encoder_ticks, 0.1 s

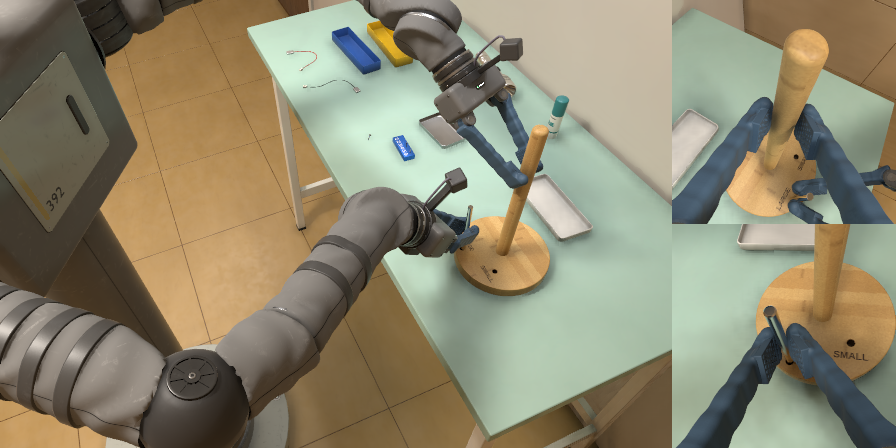R joints 83 13 -101 86 -145 43 -140, 652 141 73, 54 54 -65, 71 -70 0, 6. L joints 97 47 -102 95 -112 37 -169, 718 152 209, 65 -47 -60, -59 -81 -1, 21. Camera 579 -442 777, -16 62 -77, 98 19 -5
2989,2198,897,3022,401,2538,450,6,3157,2586,892,3130,773,2474,129,21

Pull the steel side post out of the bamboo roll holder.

2976,2193,892,3010,396,2531,451,0,3151,2582,886,3125,775,2476,125,0
